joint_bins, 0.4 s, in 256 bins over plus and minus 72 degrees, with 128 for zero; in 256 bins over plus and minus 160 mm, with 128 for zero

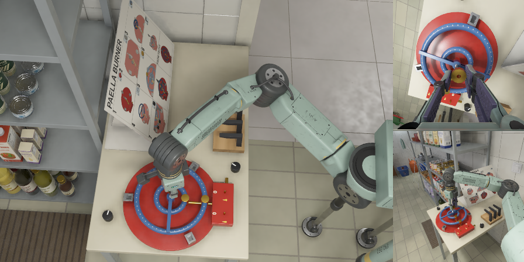R joints 40 104 -76 93 106 -103 -150, 731 78 124, -1 0 -100, 45 -89 -1, 29. Torso joints 587. Camera 628 482 1323, 5 -44 -90, -99 -15 3

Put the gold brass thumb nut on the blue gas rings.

126 127 126 127 127 129 125 0 128
